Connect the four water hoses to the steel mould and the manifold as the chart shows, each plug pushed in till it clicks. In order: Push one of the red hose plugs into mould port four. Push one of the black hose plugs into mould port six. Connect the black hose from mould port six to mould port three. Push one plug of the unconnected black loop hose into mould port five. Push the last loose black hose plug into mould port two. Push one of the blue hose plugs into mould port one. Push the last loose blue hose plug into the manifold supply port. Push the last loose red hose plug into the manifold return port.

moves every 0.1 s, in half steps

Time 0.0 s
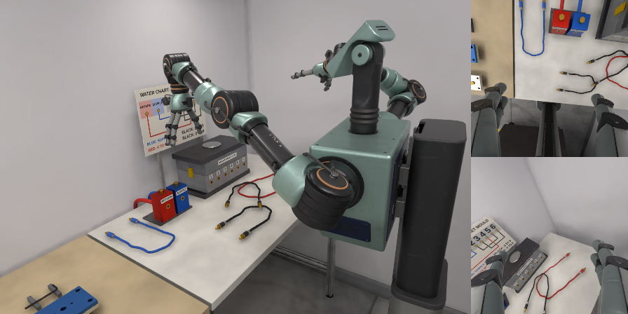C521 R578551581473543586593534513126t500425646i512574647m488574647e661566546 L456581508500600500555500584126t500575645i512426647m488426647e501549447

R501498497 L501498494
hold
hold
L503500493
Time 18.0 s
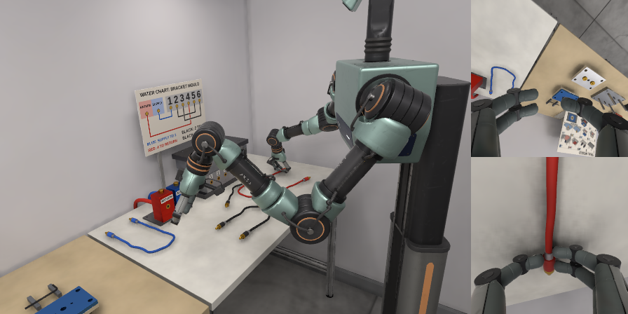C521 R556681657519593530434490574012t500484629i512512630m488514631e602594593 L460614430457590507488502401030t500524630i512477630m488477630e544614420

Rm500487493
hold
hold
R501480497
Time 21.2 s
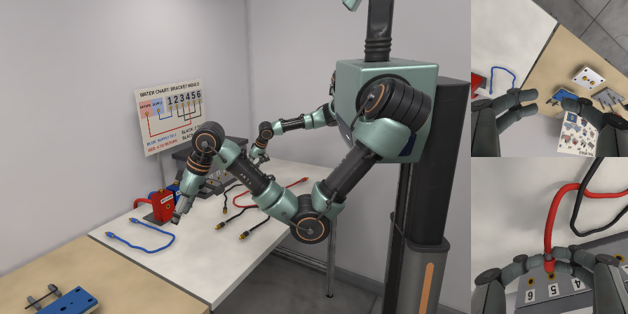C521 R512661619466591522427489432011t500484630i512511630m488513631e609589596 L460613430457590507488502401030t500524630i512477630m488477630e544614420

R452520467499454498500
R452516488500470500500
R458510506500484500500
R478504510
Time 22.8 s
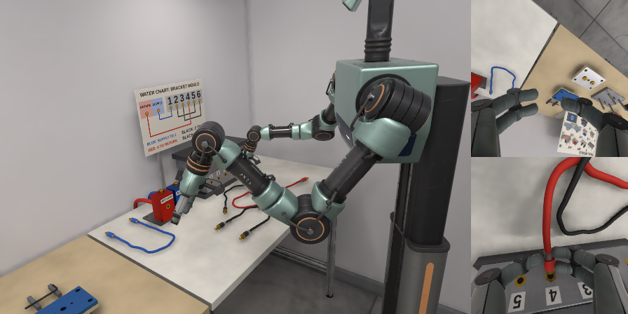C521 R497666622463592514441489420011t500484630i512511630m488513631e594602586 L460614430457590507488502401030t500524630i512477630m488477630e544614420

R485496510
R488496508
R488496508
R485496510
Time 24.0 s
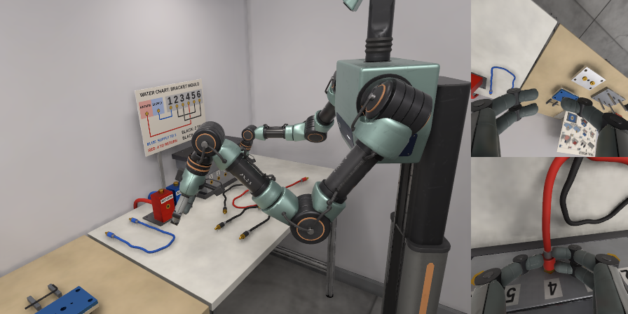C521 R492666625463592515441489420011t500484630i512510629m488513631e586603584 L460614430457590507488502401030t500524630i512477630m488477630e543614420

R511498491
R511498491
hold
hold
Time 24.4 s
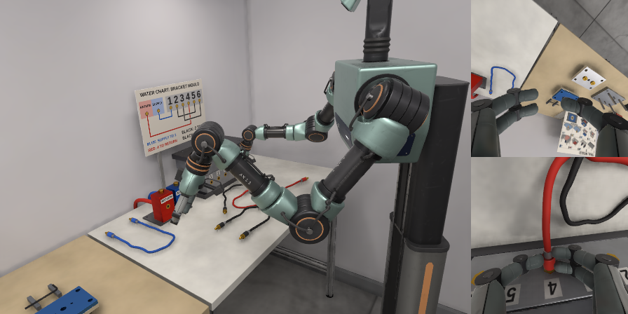C521 R492666625463592515441489420011t500484630i512510629m488513631e588602585 L460614430457590507488502401030t500524630i512477630m488477630e544614420

Rt500514492i500492496m500488494 L512504482504488500500
R511496491t500505497i500500499m500497497 L524512468511472498500
R516482487t500496499i500509501m500506499 L537522450517456496500
R521462481t500492501i500512501m500510500 L545530437521444496500
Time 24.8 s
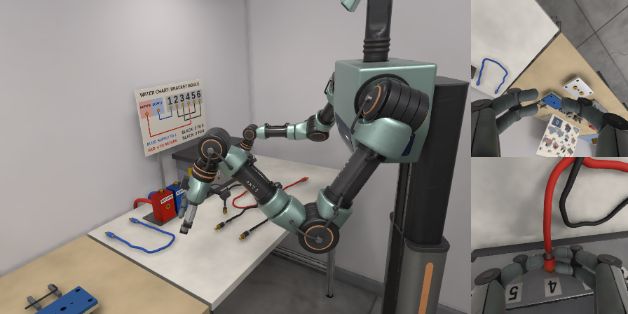C521 R494664624463592515441489420015t500483629i512515630m488515630e589602586 L465617423458591504512511401030t500524630i512477630m488477630e547617413

R526438471502498499500t500491501i500512501m500510501 L549532432521438496500
R533428459505496497500i500506500 L549532432521436496500
R534438438509492496500t500498499i500502500m500502500 L548534431522436498500
R532456417514488496500 L546534432522436498500
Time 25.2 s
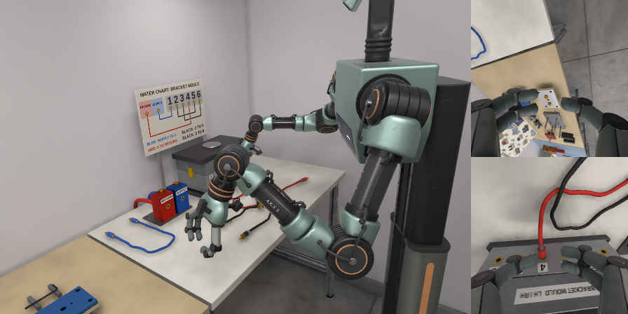C521 R501651613464592518444495417030t500476630i512523630m488523631e599596592 L475625408459591499555524420030t500524630i512477630m488477630e558620394

R532470406516486495500 L546534432521436499500
R531476401513484494500 L548534431522434500500
R531482401510484493500 L549534432522434500500
R532488403506484494500 L549534432521434499500
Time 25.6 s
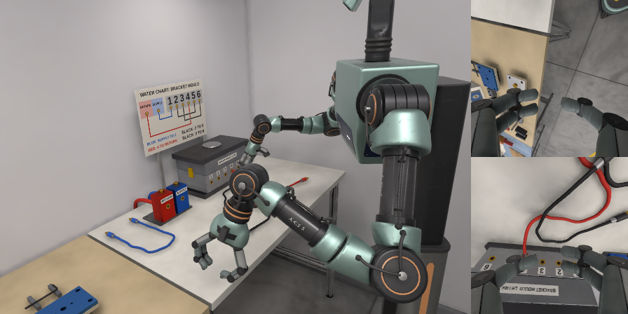C521 R507646593465591523454505411030t500476629i512523630m488523631e606599589 L485632394461592494585533459030t500524630i512477630m488477630e571614370

R531492404502482496500 L547532436519436497500
R532496403501480497500 L547532436517436494500
R532498406498480497500 L544530438516438492500
R532500403498480497500 L542530437515438490500
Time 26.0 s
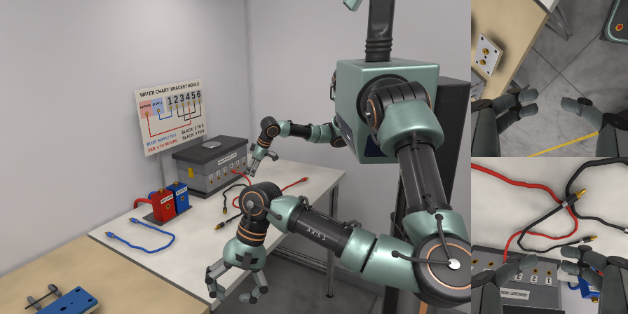C521 R513646572465592518467506406030t500476629i512523630m488523631e610608579 L495639380470595488595531506030t500524630i512477630m488477630e580597348

R532500406498480497500 L542528440513438491500
R532500403496480498500 L541528442511438491500
R530498407496482498500 L540528443508442487500
R531500411496482498500 L539526446506444487500
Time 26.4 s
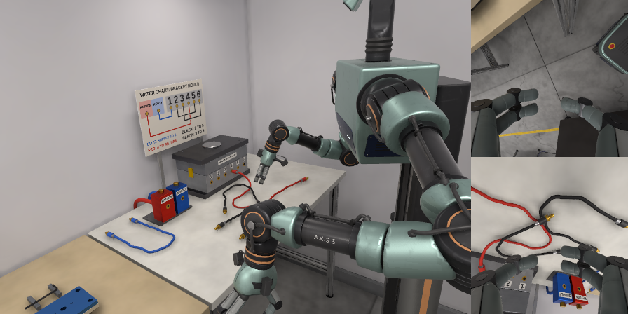C521 R520646551464593511481504402030t500476629i512523630m488523631e613621556 L503646368484597485585522548030t500524630i512477630m488477630e580578336

R524500430497486499500 L531520459503454491500
R520500449497490499500 L522514471503466493500
R511498474 L514506484500482496500
R504500495500498500500
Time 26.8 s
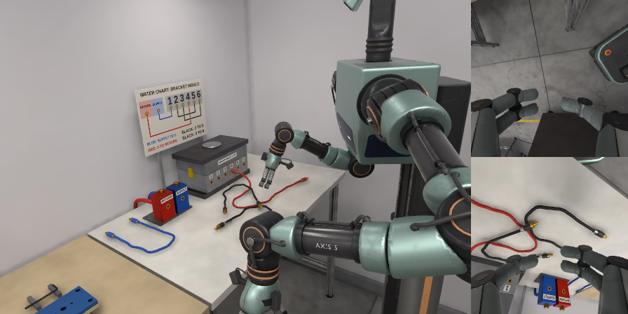C521 R523646542464593507487503401030t500476629i512523630m488523631e616625536 L507649362491598483574518565030t500524630i512477630m488477630e579572334

L502496503500500500500
hold
hold
hold
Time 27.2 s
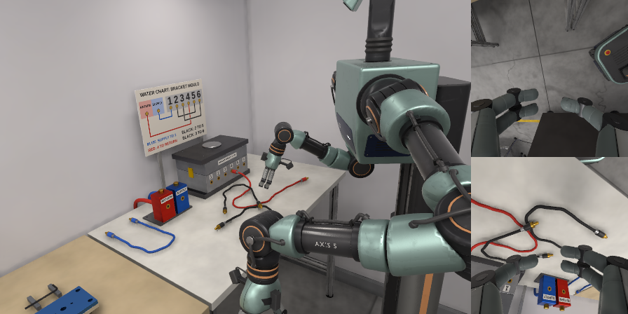C521 R522646542464593507488503401030t500476629i512523630m488523631e616625535 L507649362491598483574518565030t500524630i512477630m488477630e579571334

hold
L502498503
R502500503
hold
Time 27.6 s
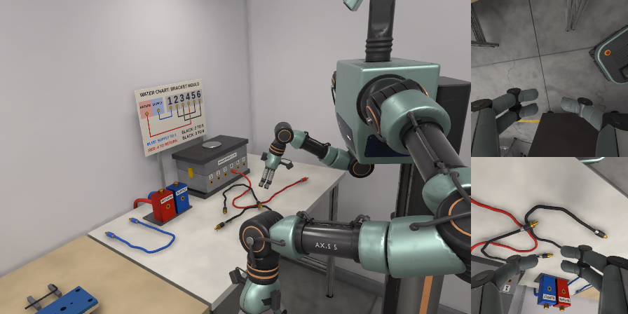C521 R522646542464593508488503401030t500476629i512523630m488523631e616625535 L507649362491598483574518565030t500524630i512477630m488477630e579572334

hold
hold
B500500498
B500499493
R504500502 B500497486
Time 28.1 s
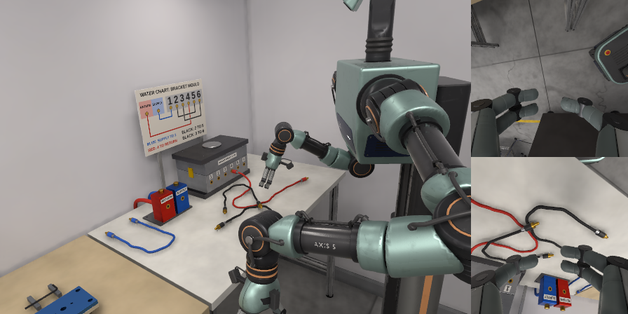C521 R523646543464593508487503401030t500476629i512523630m488523631e616625536 L507649363491598483574518565030t500524630i512477630m488477630e578572334

B500494478
B500493470
B500492464
B500490456
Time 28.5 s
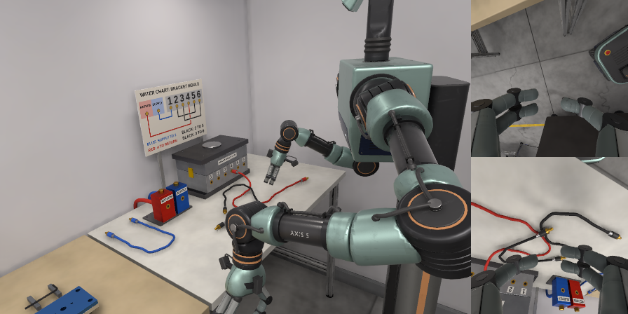C521 R530646553465593511478503402030t500476629i512523630m488523631e623625538 L498649375490598484580518558030t500524630i512477630m488477630e568572340

B499489450
B499487444
L504496502 B499486439
B499485433
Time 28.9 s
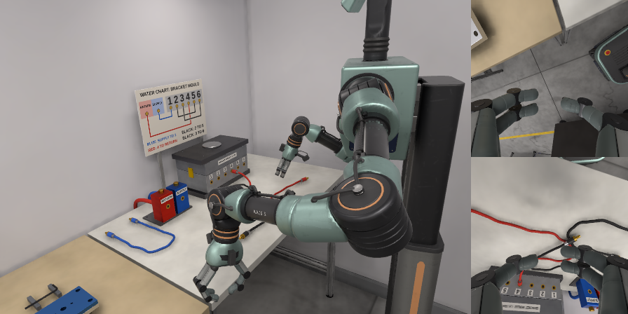C521 R547646570467593517463503407030t500476629i512523630m488523631e636625540 L486649400487598486588517544030t500524630i512477630m488477630e549572354

B499485429
B499483426
B499482421
B498482418
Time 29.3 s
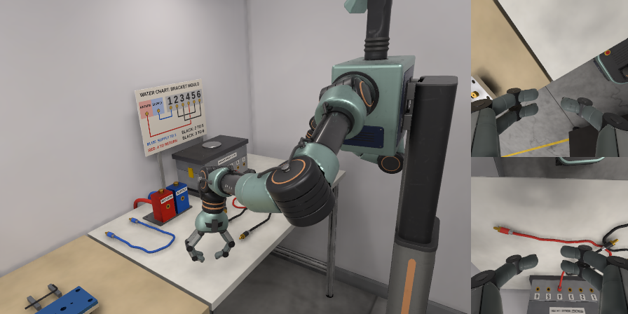C521 R568646586471593522446503416030t500476629i512523630m488523631e653625540 L477649431485598489595517527030t500524630i512477630m488477630e527572378

B498482416
B499481417
B499481415
B498481416
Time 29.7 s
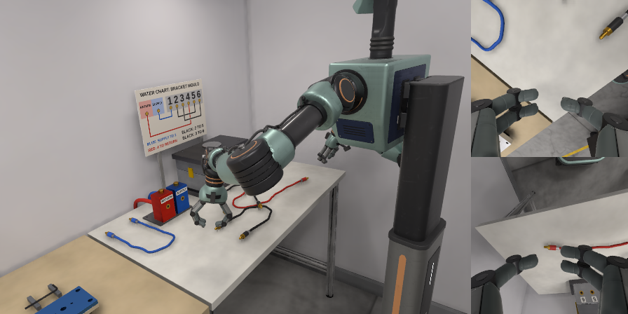C521 R606646602478593530425503434030t500476629i512523630m488523631e671625535 L474649478482598493598518499030t500524630i512477630m488477630e509572409

B498481415
B499482418
B499483420
B499483422
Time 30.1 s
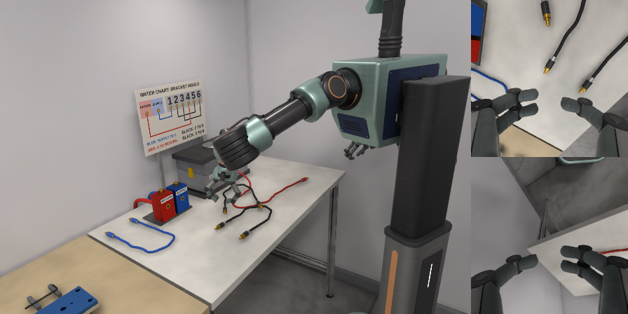C521 R641646607486593534411503455030t500476629i512523630m488523631e688625525 L483649519481598498595518475030t500524630i512477630m488477630e500572443

B499483427
B499484430
B499485435
B499487440
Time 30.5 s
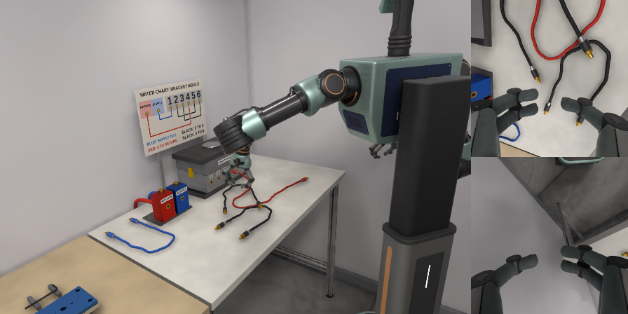C521 R671646604493593536403503474030t500476629i512523630m488523631e700625515 L498649551481598502588518456030t500524630i512477630m488477630e499572473

B499489447
B499490453
B500491460
B500493468
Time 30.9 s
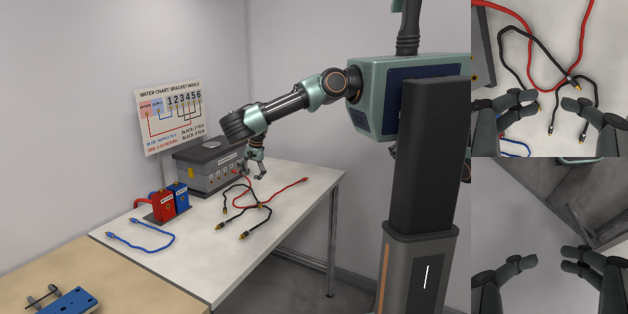C521 R691646598499593537401503488030t500476629i512523630m488523631e707625506 L512649570482598504581518444030t500524630i512477630m488477630e502572494

B500494475
B500496482
B500498489
hold
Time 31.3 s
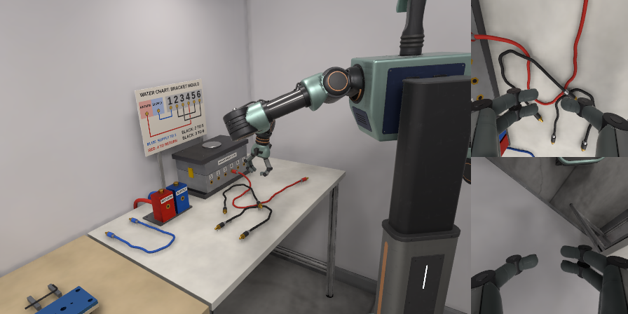C521 R699646595501593537400503494030t500476629i512523630m488523631e709625502 L519649578482598505577518439030t500524630i512477630m488477630e504572502

hold
hold
hold
hold
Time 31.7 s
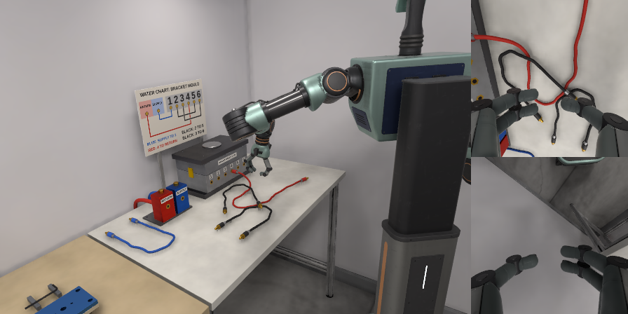C521 R698646595501593537400503494030t500476629i512523630m488523631e709625502 L518649578482598506577518439030t500524630i512477630m488477630e504572502

L487502494498494501500
L466506491495486503500
L444512486491478504500
L429514482488472503500
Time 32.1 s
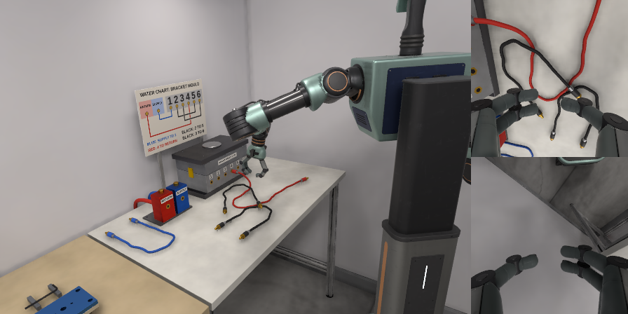C521 R698646595501593537400503494030t500476629i512523630m488523631e709625502 L511651576480598500582517446030t500524630i512477630m488477630e504573502

L424512475488470503500
L426510470486468504500
L429504465486468504500
L437502462485468503500
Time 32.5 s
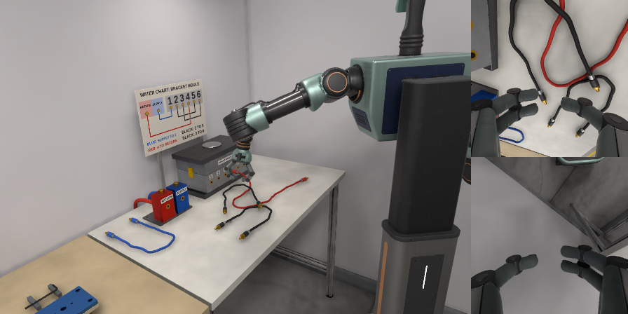C521 R698646595501593537400503494030t500476629i512523630m488523631e709625502 L495653570480597485593514465030t500524630i512477630m488477630e504572503

L441508457485470503500
L446522454486470500500
L456544457487474501500
L467564464488478500500
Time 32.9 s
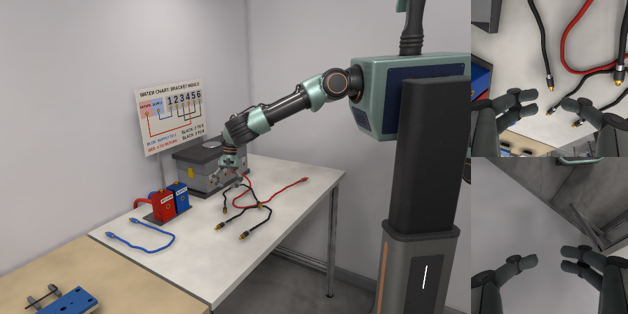C521 R698646595501593537400503494030t500476629i512523630m488523631e709625502 L483659561485595471598511485030t500524630i512477630m488477630e506579504

L485560476493486500500
L496544491
L501524497
L502508499
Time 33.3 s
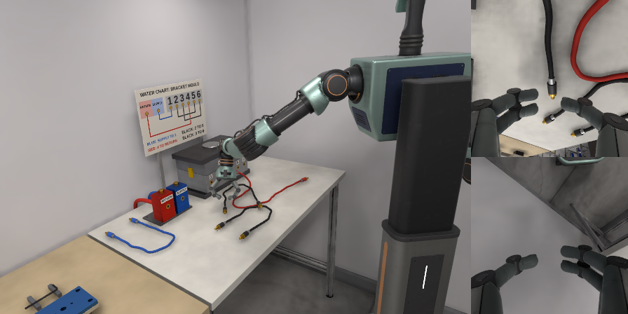C521 R698646595501593537400503494030t500476629i512523630m488523631e709625502 L481669558487594467599510491030t500524630i512477630m488477630e512590505

hold
hold
hold
L502506492500498500500
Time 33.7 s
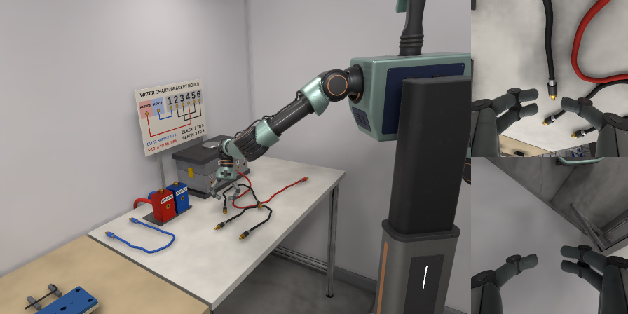C521 R698646595501593537400503494030t500476629i512523630m488523631e709625502 L480670558487594467599510490030t500524630i512477630m488477630e512591505

L502518484
L501534483
L500544486t500497500i500503500m500503500
L502540492501500502500t500497499i500503499m500503499
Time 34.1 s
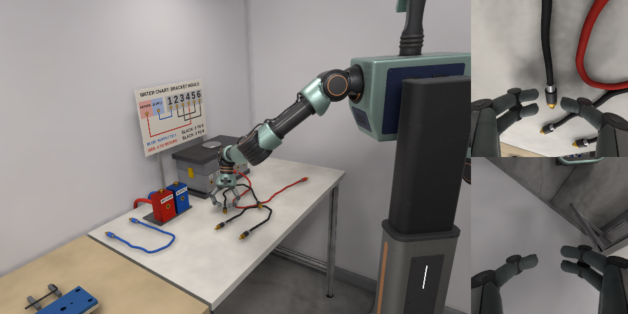C521 R698646595501593537400503494030t500476629i512523630m488523631e709625502 L480677555488594467599510491029t500524630i512478630m488478630e515594505

L502528496t500498500i500502500m500502500
L502514499t500497498i500503499m500503499
Lt500499501i500501501m500501501
Lt500498499i500503499m500503499
Lt500499501i500502501m500502501
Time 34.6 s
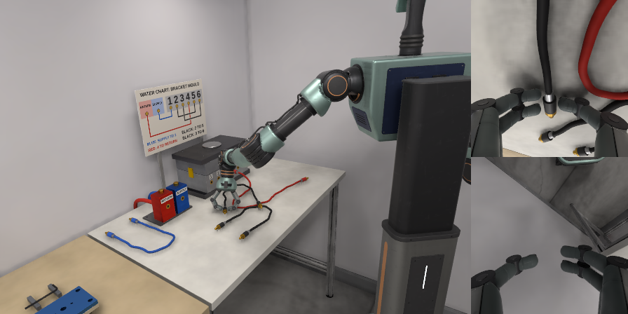C521 R698646595501593537400503494030t500476629i512523630m488523631e709625502 L480681555487594467599511491022t500520629i512481630m488481630e517597506

Lt500496500i500505500m500505500
hold
Lt500496500i500505500m500505500
Lt500497500i500505500m500505500
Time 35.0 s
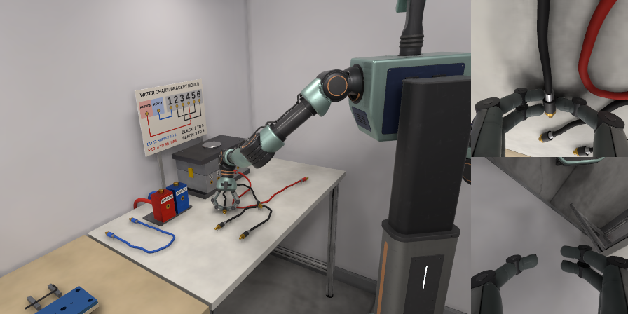C521 R698646595501593537400503494030t500476629i512523630m488523631e709625502 L480681555487594467599511491014t500517630i512486631m488486631e517597506

Lt500502500i500499500m500502500
Lt500496497i500503498m500503498
Lt500490493i500508495m500507495
Lt500486492i500511494m500510494
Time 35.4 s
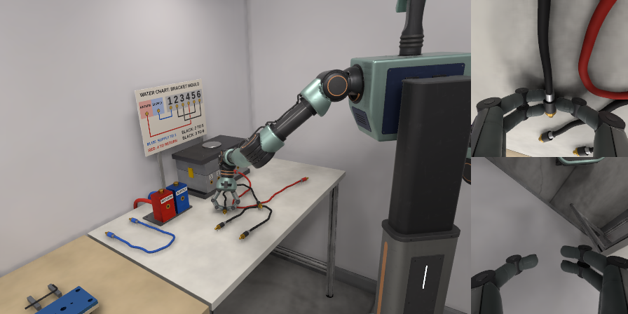C521 R698646595501593537400503494030t500476629i512523630m488523631e709625502 L480681555487594467599511491013t500517629i512487630m488487630e517597506

hold
Lt500486492i500511495m500512494
hold
hold
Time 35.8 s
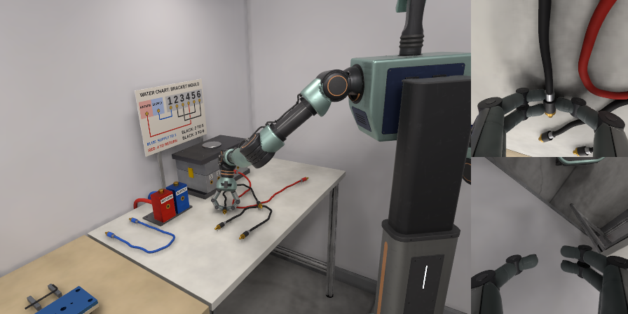C521 R698646595501593537400503494030t500476629i512523630m488523631e709625502 L480681555487593467599511491012t500516629i512487630m488487630e517597506

L503480498
L502458499
L501434497
L501420497
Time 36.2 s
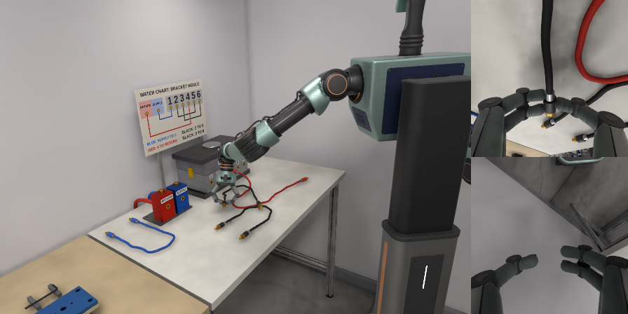C521 R698646595501593537400503494030t500476629i512523630m488523631e709625502 L480671555486594467599511491012t500516629i512487631m488487630e513591504

L503430498
L503448498
L503470498
hold
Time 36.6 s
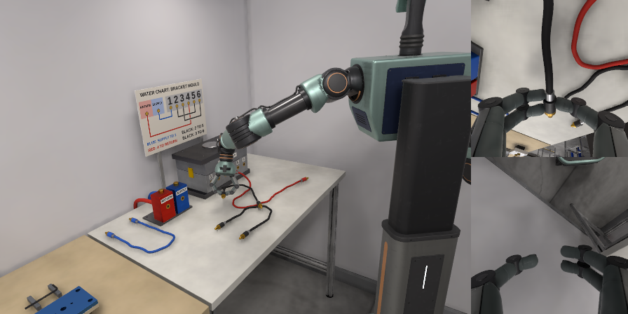C521 R698646595501593537400503494030t500476629i512523630m488523631e709625502 L480662555487593467599511491012t500516629i512487631m488487630e506579502

hold
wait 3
L503496498
hold
hold
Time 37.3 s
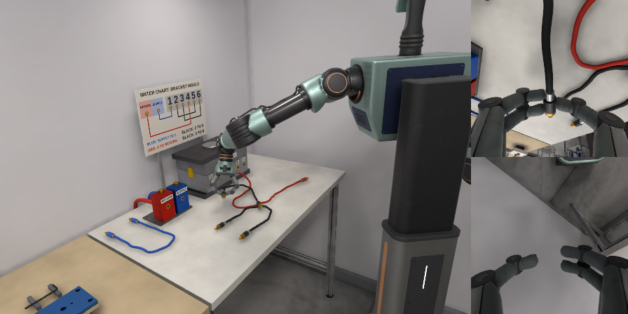C521 R698646595501593537400503494030t500476629i512523630m488523631e709625502 L480662555487594467599511491012t500516629i512487631m488487630e506579502

hold
L505496508504506500500
L509494521510514501500
L513492532517522501500
L516490542522530500500
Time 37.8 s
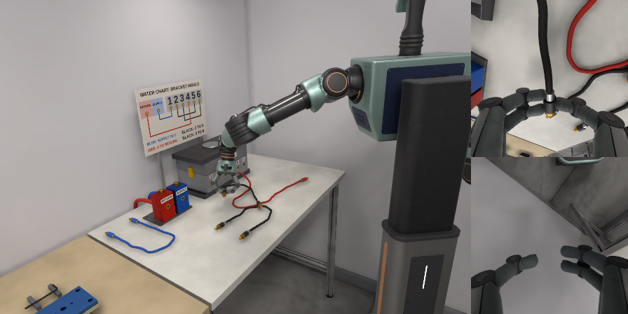C521 R698646595501593537400503494030t500476629i512523630m488523631e709625502 L482662559484595475598512483012t500516629i512487631m488487630e505576502

L517490548523536502500
L519490552522538505500
L520492554522538505500
L521492555520540506500
